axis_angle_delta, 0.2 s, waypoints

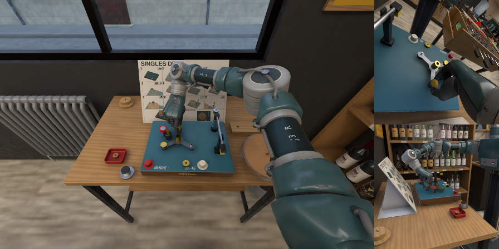R 568 -103 882, -1 -1 -100, -83 56 0, 10, tips 14 29 124, 16 64 125, 6 45 63, -10 42 56, -22 41 51. Base. Camera 133 -24 1344, 68 -18 -72, -26 -97 0

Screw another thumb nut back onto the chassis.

position: 0.0 -0.1 0.0; rotation: 0.60 -0.78 0.19 0.3; gripper: 0.0; thumb: 0.5 0.6 -0.1; index: 0.0 -0.7 -0.2; middle: 0.0 -0.1 0.1; ring: 0.0 0.1 -0.1; little: 0.1 -0.1 0.1
base: 0.0 0.0 0.0
